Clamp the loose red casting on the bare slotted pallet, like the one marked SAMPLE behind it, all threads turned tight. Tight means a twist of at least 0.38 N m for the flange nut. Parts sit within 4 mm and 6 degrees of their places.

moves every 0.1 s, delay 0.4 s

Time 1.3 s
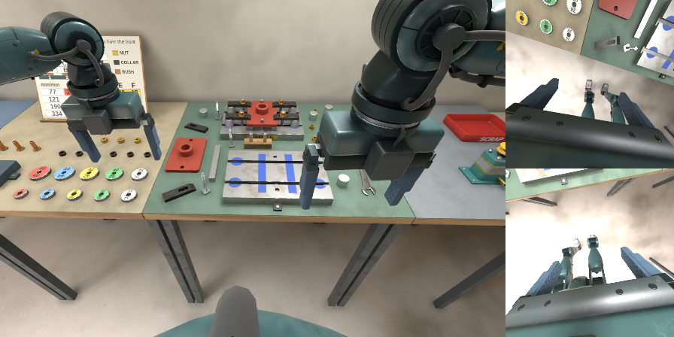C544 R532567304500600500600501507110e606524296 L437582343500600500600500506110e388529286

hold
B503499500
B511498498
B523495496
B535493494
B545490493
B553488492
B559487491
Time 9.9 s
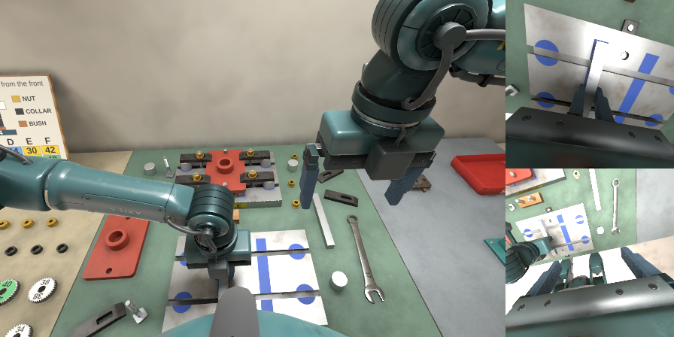C544 R532567304500600499600500507110e606523296 L485627304500600500600500507018e412553301

R510546530 L486475505500497500500
R509546530e503520500 L472477509500494500500
R509545529501499500500e500518501 L461485514500491500500
R509546529e496517503 L454494516500489500500
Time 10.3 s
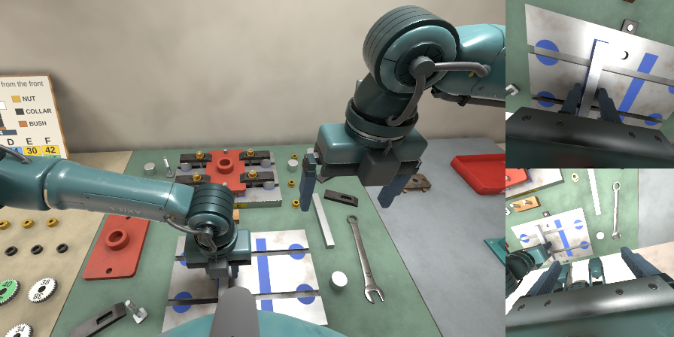C544 R533576309499600499600501507110e607529296 L485626304500600500600500507038e411553301

R509547530 L451501516500489500500
R509545530 L451504516500489500500
R509545529 L451506517500489500500
R509544529501500500460 L451507517499488501500
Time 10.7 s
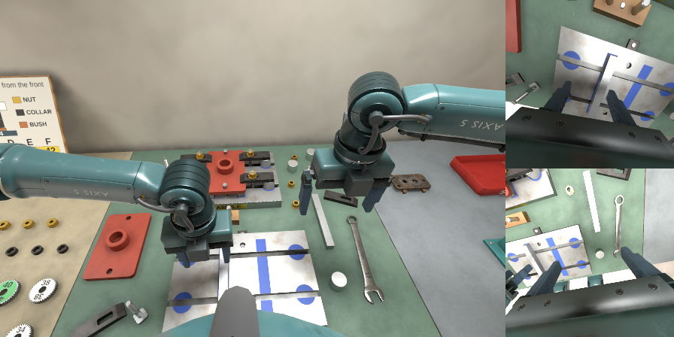C544 R537596322499600499600501507110e608538297 L475617308500600501599500515066e401547297

R508538525501499500460 L451508517499488501500
R506529519501499500460 L451508516500489500500
R503516510500500500460 L451508516501489500500
R500505504500501500460 L453507516500489500500e487498481
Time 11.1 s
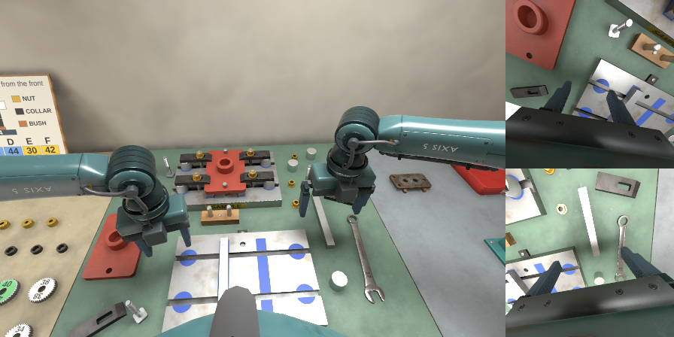C544 R541615335499600499600501508110e605546298 L454618315500600501595499531066e386545285

R499500501501500500460 L461506513500491500500e492496488
R500499500501500500464 L470505510500494501500
L484502506500497501500
L494500502
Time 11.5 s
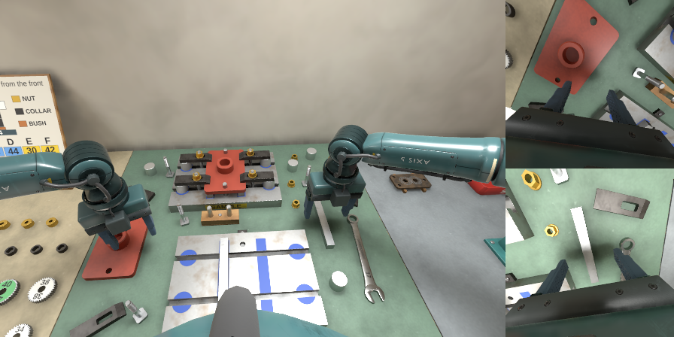C544 R543628343499600500600501508081e602552300 L433621322500600500588500547066e378546274

hold
hold
hold
R498509501
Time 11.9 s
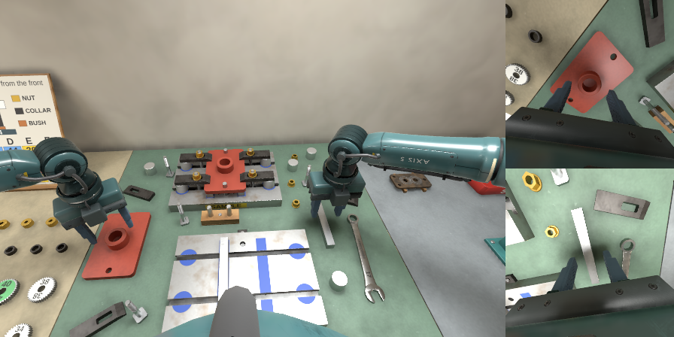C544 R543627343499600500600501508045e602551300 L421623327500600500583500555066e375544270

R497517503
R498519502
R499514501
R500508500
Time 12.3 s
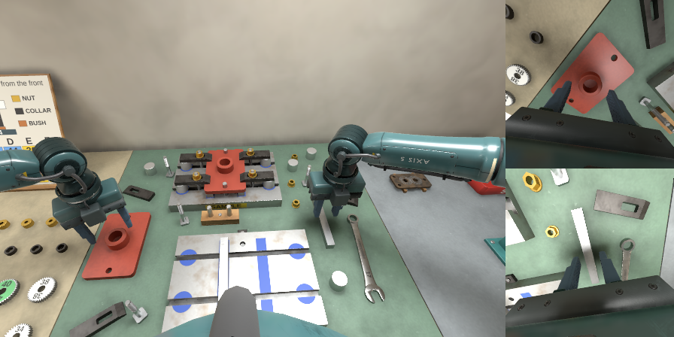C544 R543627343499600501600501508036e602551300 L420623326500600500583500555066e375544270

hold
R500500500
R500500500500500500472
hold
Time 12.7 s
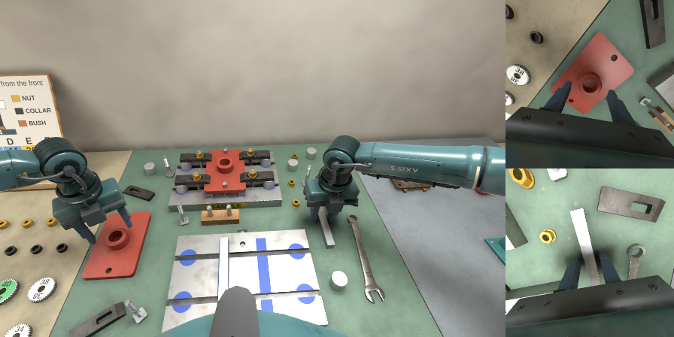C544 R542635344499600500600501508036e600555301 L420623326500600500583500555066e375544270

hold
hold
hold
hold
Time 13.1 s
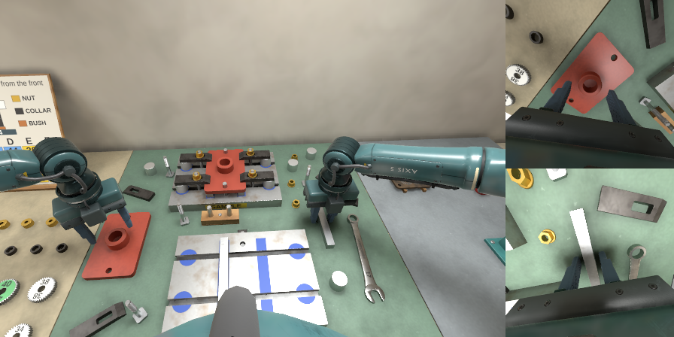C544 R542635344499600500600501508029e600555301 L420623326500600500583500555066e375544270

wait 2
R500489500
R499477498
R492466493
R483464484
R473469474e496486505
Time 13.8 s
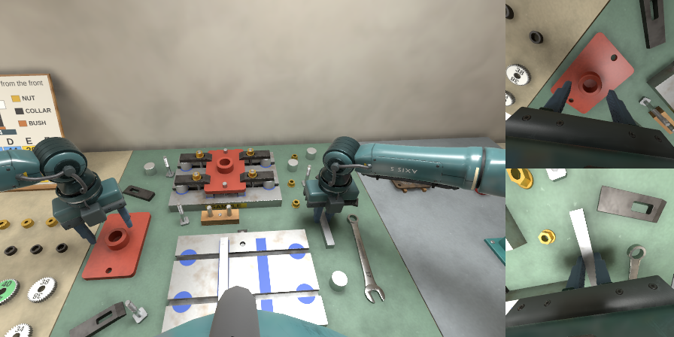C544 R542635344499600500600501508018e600555301 L420623326500600500583500555066e375544270

R465479466e490491508
R461487462e486496510
R460491461e481500512
R460495460e477504513
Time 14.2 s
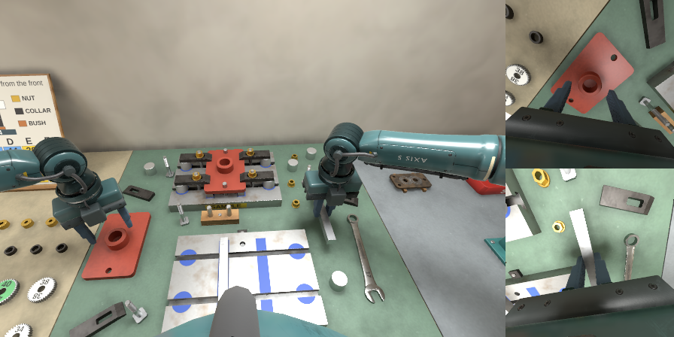C544 R539623340499600500600501508018e601550301 L420623326500600500583500555066e375544270

R459499460e472507514
R460506461e468509514
R464513464e467511512
R475518475
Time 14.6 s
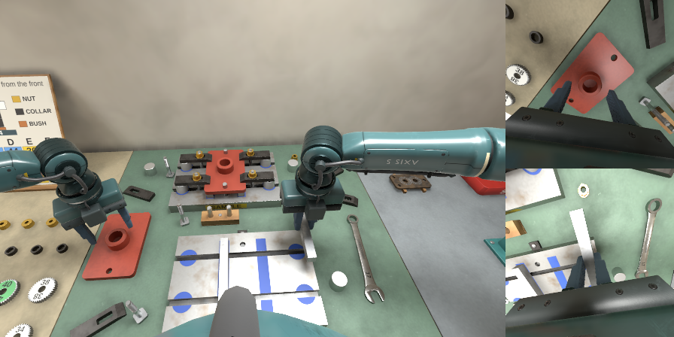C544 R524617325500600500600500508018e595548305 L420623326500600500583500555066e375545270

R487520487
R496517495
R499511499500500501500
R500505500
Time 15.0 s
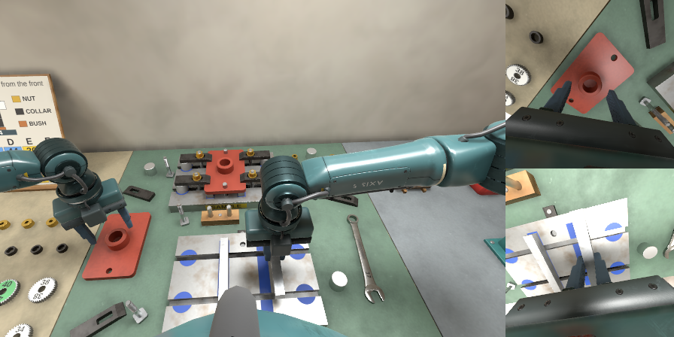C544 R508620308500600500600500508018e582552311 L420623326500600500583500555066e375545270

hold
hold
hold
R500500500500500500513 L500507500
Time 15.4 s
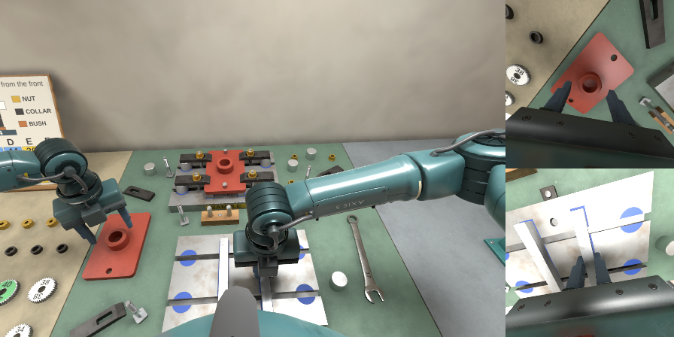C544 R504627305499600500600501508018e578557311 L420623326500600500583500555066e375545270

R500498500 L500513500
R500490500 L500517500
R502480500500501500500 L500517500
R513471500500506500500 L500515500
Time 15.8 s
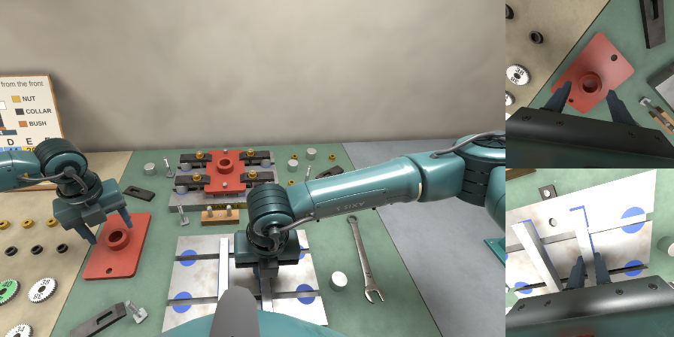C544 R504628305499600500600501508018e578557311 L420624326500600500583500555066e375545270

R525468500500512500500 L500510500501500500469
R538472500500517500500 L501505500
R546478500500520500500
R550484500499522500500
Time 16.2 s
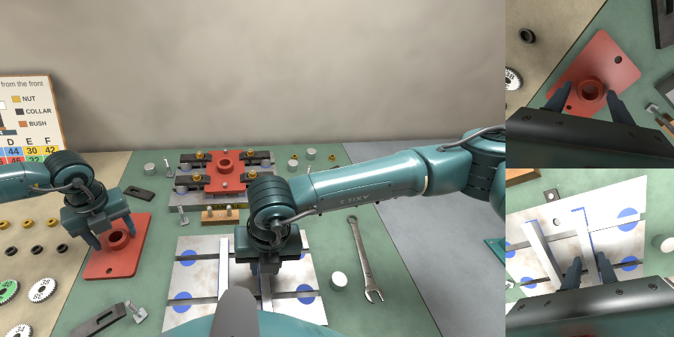C544 R505622305499600500600501507031e579555311 L420631326500600500583500555066e376547271

R551487500499523500500
R552489500500523499500
R552490499500523499500
R552490500500523500500
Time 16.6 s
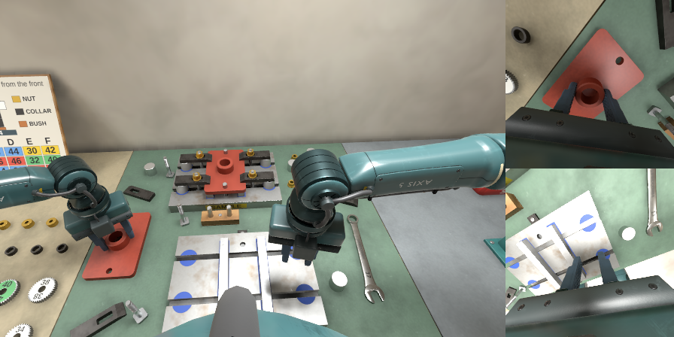C544 R522611305499600500598501481031e595548305 L421633327500600500583500555048e377548272

R552490500500523500500
R552491500499523499500
R550492500499522499500
R542493500500519500500
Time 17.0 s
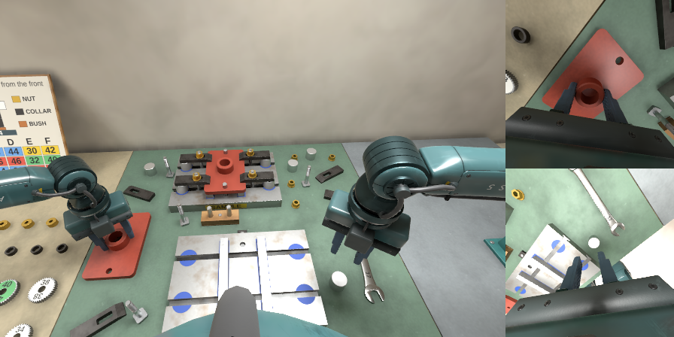C544 R541607305499600500588501453031e615545289 L420633327500600500583500555048e377548272

R532494500500515500500
R517497500500508499500
R506499500
hold
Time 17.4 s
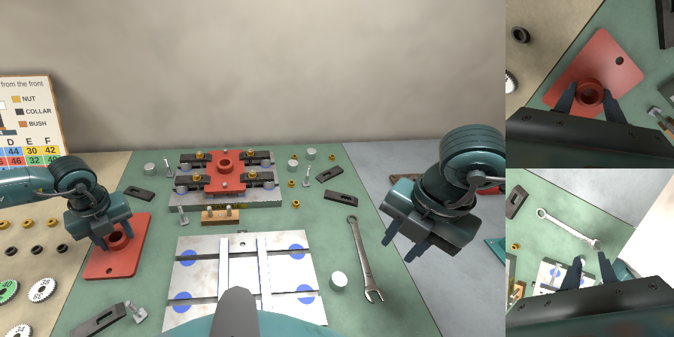C544 R565602306499600500565501424031e628542268 L420633327500600500583500555048e377548272

hold
L500489500
L501478500
L505462501
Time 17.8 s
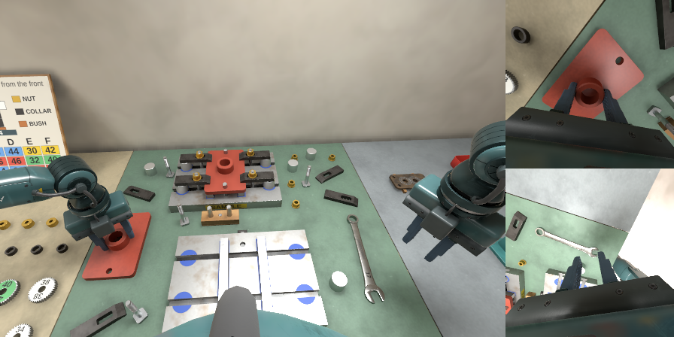C544 R572601306499600500556501417031e631541259 L421633327500600500583500555048e377548272

L512452499
L524447495
L536454491
L545465489
L550476486
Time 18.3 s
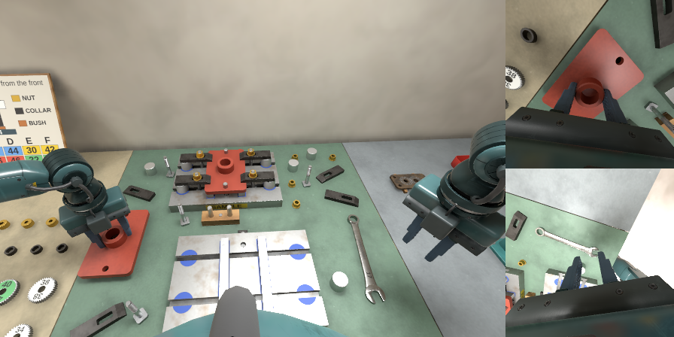C544 R572601306500600500557500418031e632541259 L421627326500600499583501555048e376546270

L552482486e519495526
L553487485e524495529
L552490485e526497529
L553493485e530498530
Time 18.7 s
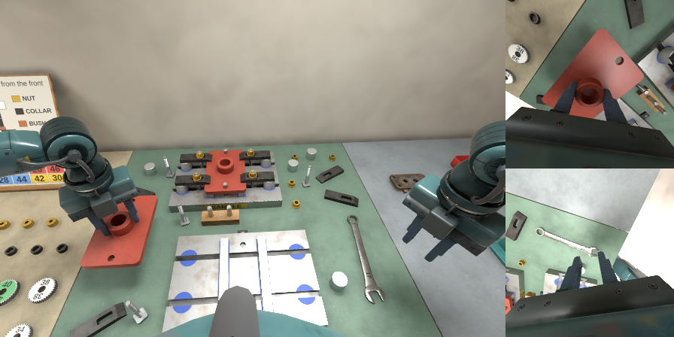C544 R572601306500600500557500418031e632541259 L432611323499600500583501556048e378541274

L552495485e535499530
L552496485e539498529
L552499484
L551502485
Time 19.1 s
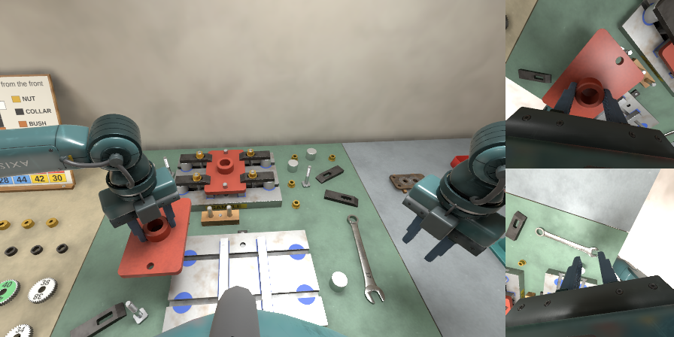C544 R572601306500600500557500418031e631541259 L456607316499600500583501556048e387541286

L548509486
L541514488
L526516491
L511514496500500499500
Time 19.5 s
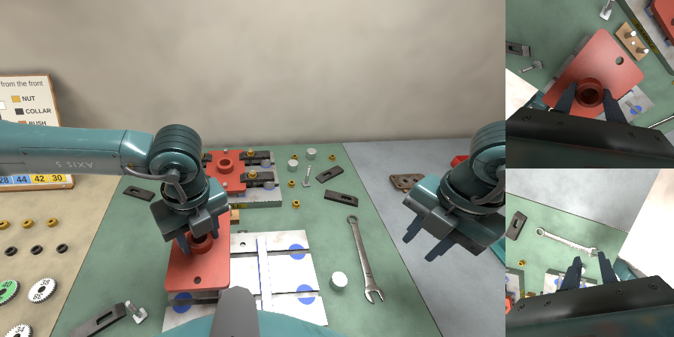C544 R572601306500600500557500418031e631541259 L478607310499600500583501556048e404541298

L502506500
L499499500
hold
hold
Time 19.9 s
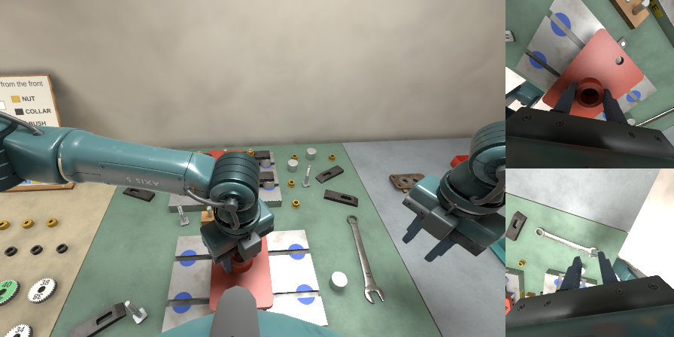C544 R571601306499600500557500418031e631541259 L495614305499600500583501555048e420547305

hold
hold
hold
hold
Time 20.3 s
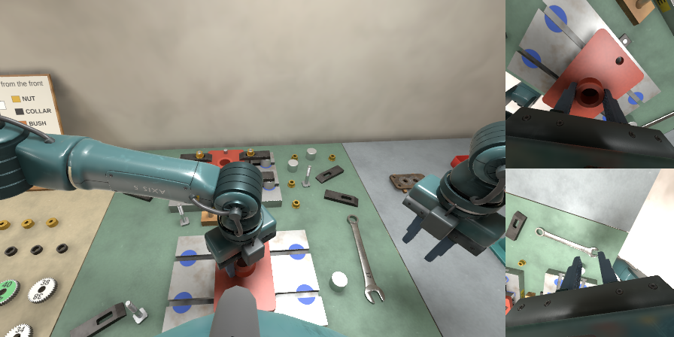C544 R572601306499600500557500418031e631541259 L495617305500600500583500556048e421549305

hold
L500499499
L500503499500500501500
L500504499
L500502499
L500499499
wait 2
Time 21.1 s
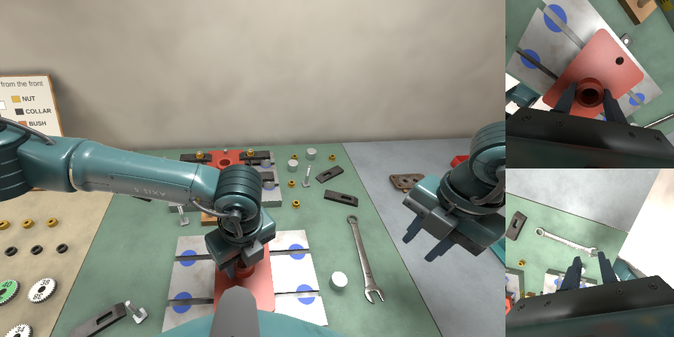C544 R572601306499600500557500418031e631541259 L495619305499600500583501556048e421549305

R487503505500502500500 L500501500500500500514
R472505512500505500500e489501535 L500499500
R460507518500507500500e480501549 L499491500
R453508522500508500500 L497480500
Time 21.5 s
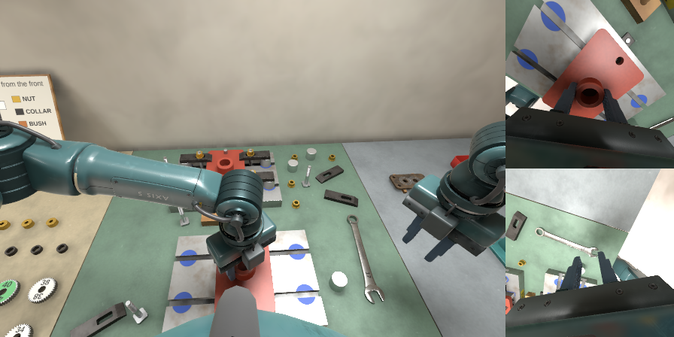C544 R572601306499600500557500418031e631541259 L495621305499600500583500555048e421550305

R450510522500508501500 L491473499500498500500
R449510522501509501500 L481471497500496500500
R449509522501509500500 L467475496500494500500
R449509522500509500500 L456481494500492500500
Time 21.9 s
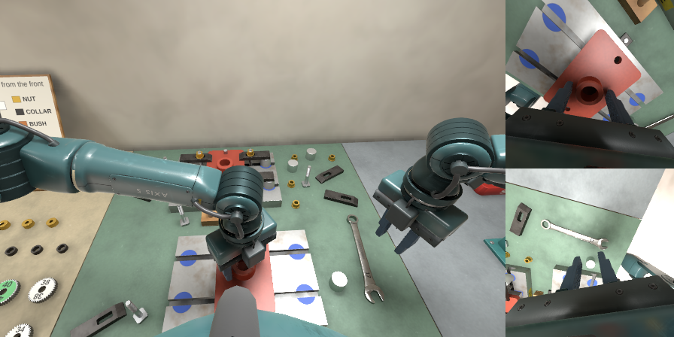C544 R559604311500600500550500414031e626541272 L495618305499600500583500555062e421550305

R449509522500508501500 L450488493499490500500
R450509522501508501500 L449492493499490500500
R450509522501508500500e451506528 L448495493500490500500
R449509523501509500500e450505524 L448496493500489500500e454493459
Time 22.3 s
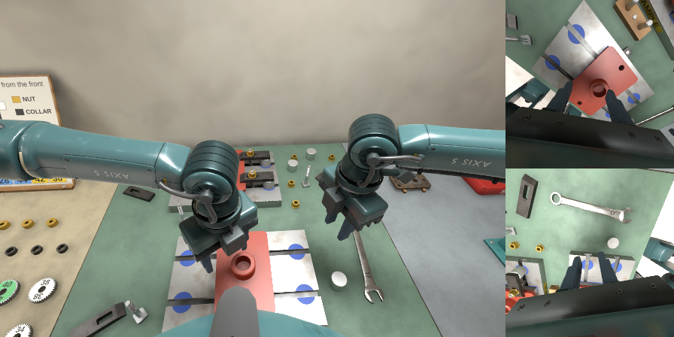C544 R537608320500600500539500408031e611545294 L485607304499600501579500561062e412543303

R449509522500509501500e451504519 L448497493500489500500
R450509522500508501500e449506515 L448497493500490501500
R451509522501508500500 L447498492500490501500
R452509521501508500497 L448498493499490500500
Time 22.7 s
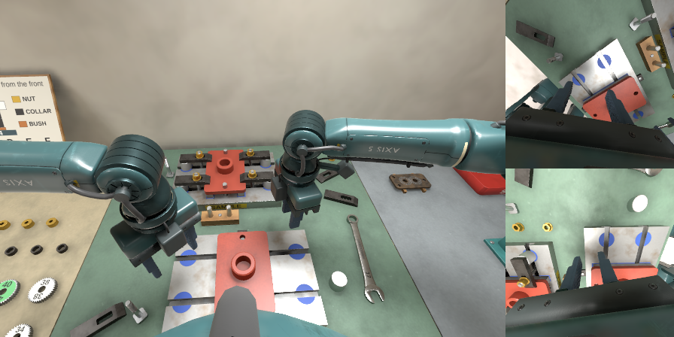C544 R516612329500600500527500404031e591549308 L463603301500600500569500572062e391540290

R458508519501507501500 L448498493499490500500
R469506515500505501500 L449498493500490501500
R484503509500503501500 L457499494500491501500
R495501503 L468499496500493500500
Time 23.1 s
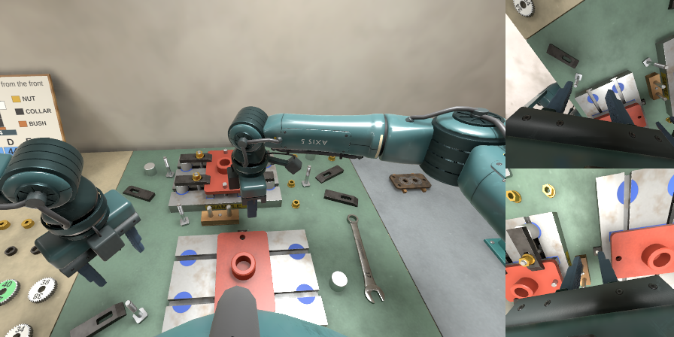C544 R494616338500600499514500401031e568551314 L441602298500600501557500582062e374539268

R500500501501500500500 L483499498
L494499499
hold
hold
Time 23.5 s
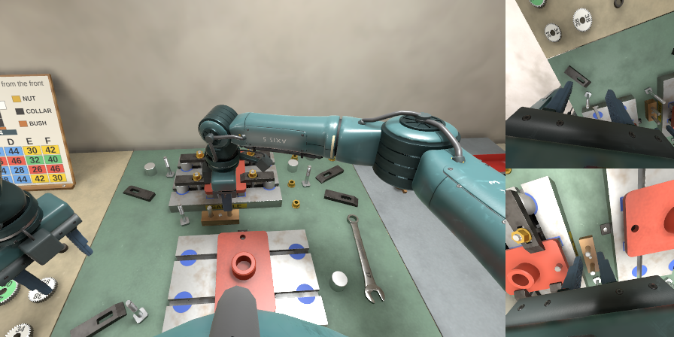C544 R483618343499600499508499400028e553553315 L421602295500600500546500589062e366540246

hold
R501508501
R501515502
R500517501
R500513500
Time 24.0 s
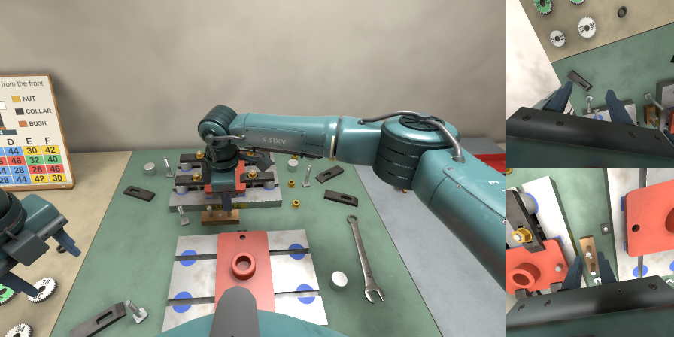C544 R483618343499600500508500400028e552553315 L418602295500600500544500590062e365540240

R500507500
R500502500
hold
R500500500500500500472
